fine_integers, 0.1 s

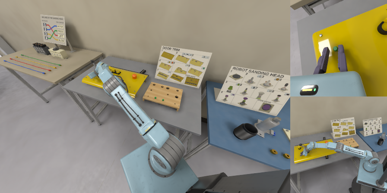R 898 170 82, 72 39 -58, 48 -88 0, 24. Head -30 47. Camera 9 145 595, 59 -34 -73, -50 -87 0
89842,17001,8205,-25242,-6417,-13077,2448,-5228,8208

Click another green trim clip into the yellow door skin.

86889,15013,9436,-25376,-6676,-12639,2751,-5223,8208
